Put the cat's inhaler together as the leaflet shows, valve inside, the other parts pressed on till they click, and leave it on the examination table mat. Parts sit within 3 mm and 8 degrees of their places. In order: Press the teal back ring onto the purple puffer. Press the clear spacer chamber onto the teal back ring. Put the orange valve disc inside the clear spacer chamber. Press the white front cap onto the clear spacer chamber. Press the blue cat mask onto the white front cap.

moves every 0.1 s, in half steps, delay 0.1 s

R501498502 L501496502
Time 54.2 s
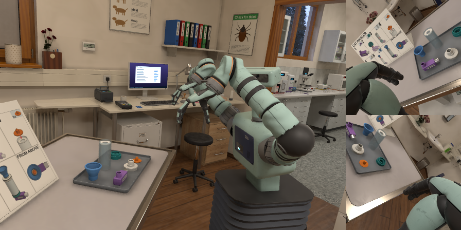C514 R518561554500600500402500480081t513490603i518589604m503590605e535539630 L521555456500600500598500521080t513510603i518411604m503410605e586550413

R504492502 L504490502e504490502
R507476502e514474504 L507476502e514472504
R508460503500500503500e522454505 L508460503500500503500e518456506
R508448503e522446505 L508448503e516446507
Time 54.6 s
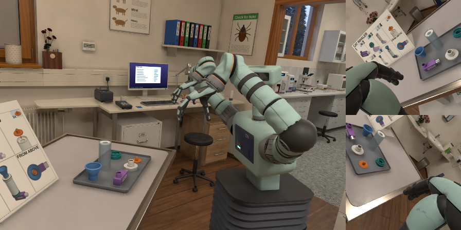C514 R518558554500600500402500479081t513490603i518589604m503590605e537537630 L521552456500600500598500521080t513510603i518411604m503410605e588547414

R505442503e520444502 L507440502e512440511
R501448502e517448501 L501448502e508446509
R497456500e514454501 L498458501e508452506
R497462500e511458501 L497462500e508456506
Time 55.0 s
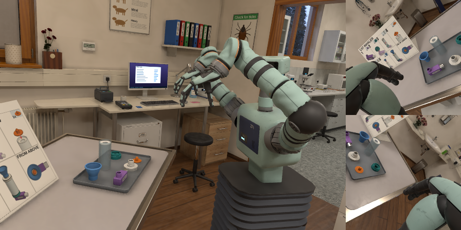C514 R519546554499600500402499479081t513490603i518589604m503590605e542525631 L522540456499600500598501520080t513510603i518411604m503410605e591535416

R500464500e508460501 L497464500e507458505
R500464500500500500500e508458501 L500464500e507456505
R500470500e507460502 L501470502500500500500e507458502
R501486502499500498500e504476502 L501484502e503474500
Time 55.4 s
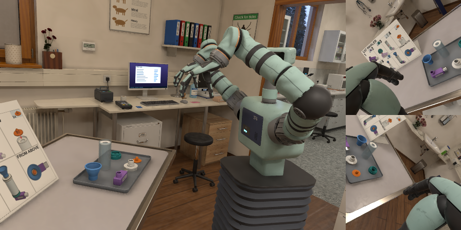C514 R518538554499600500402500479081t513490603i518589604m503590605e545515631 L521532456499600500598501521080t513510603i518411604m503410605e593525417

R498496501 L501496502
L498500501
hold
L501494502500500500500
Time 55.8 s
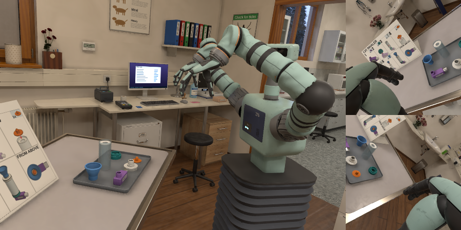C514 R518538554500600500402500480081t513490603i518589604m503590605e545512631 L521532456500600500598500520080t513510603i518411604m503410605e594522417

hold
B501505494
B504515479
B508526462
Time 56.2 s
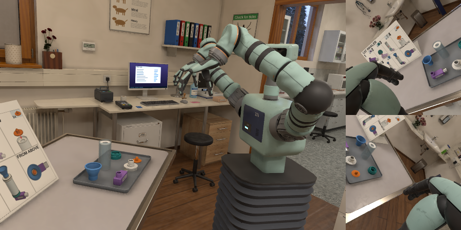C514 R518538555500600499402500481081t513490603i518589604m503590605e546512631 L520531457500600500598500519080t513510603i518411604m503410605e593522416

L499502484 B511536448
B512542440
B513543439
B512539444
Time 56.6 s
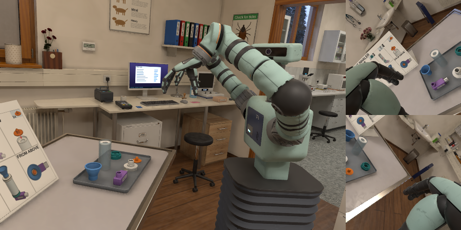C514 R519538552500600500400500497081t513490603i518589604m503590605e558512625 L506532455500600500600500503080t513510603i518411604m503410605e574522406

B509530456
B506519472
hold
hold
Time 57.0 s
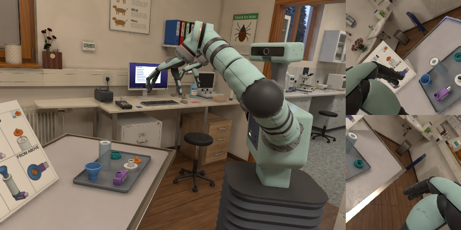C514 R520538551500600500400500508081t513490603i518589604m503590605e569512620 L495532456500600501600500492080t513510603i518411604m503410605e554521400

hold
hold
hold
hold
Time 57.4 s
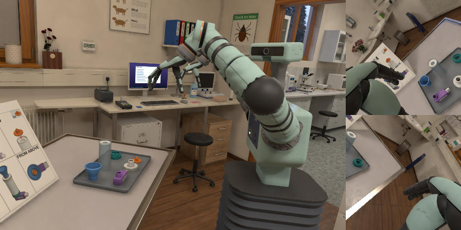C514 R521538553500600499400500508081t513490603i518589604m503590605e569512619 L496531458500600500600500492080t513510603i518411604m503410605e554522399

hold
hold
hold
hold
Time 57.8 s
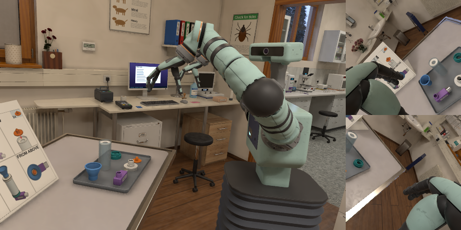C514 R520538552500600500400500508081t513490603i518589604m503590605e569512619 L495532457500600500600500492080t513510603i518411604m503410605e554522399

L498504506500496500500t500497501i500503501m500504500
L490514512500492500500t500491501i500509501m500509500
L476528525500488500500t500495501i500506501m500501500
L466540538500486500500t500483503i500510502m500506500
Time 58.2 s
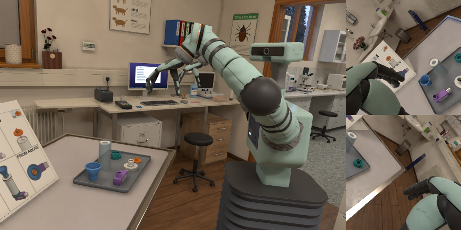C514 R521538552500600500400500508081t513490603i518589604m503590605e569512619 L495533459500600500600500495080t513507604i518415605m503414605e553522400

L460552548500484500500t500497500i500502500
L455560554499482502500t500498499i500503499
L454562556499480502500t500503498i500499499m500504500
L452562555502480501500t500501500i500499500m500502500
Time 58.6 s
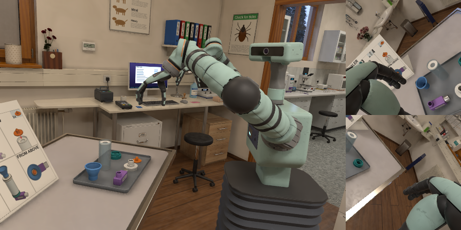C514 R520538552500600500400500508081t513490603i518589604m503590605e569512619 L484547470500600500600500509065t513499605i518422606m504420605e544523408

L452562555502480501500t500483500i500511501m500508500
L452564555501482503500t500499500i500501500m500501500
L452566555501482503500t500494500i500503500m500502500
L454566553501480503500t500508499i500495499m500497500
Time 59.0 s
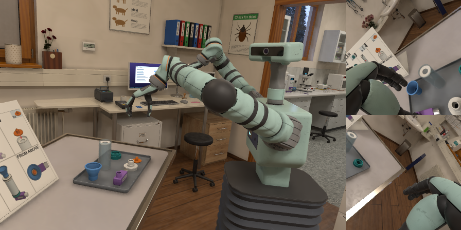C514 R520538552500600500400500508081t513490603i518589604m503590605e569512619 L473561482501600500597499523054t513492605i518426606m504425605e533527421

L454566553499480502500
L452564555499482502500
L454564553501482503500
L453568551501482503500
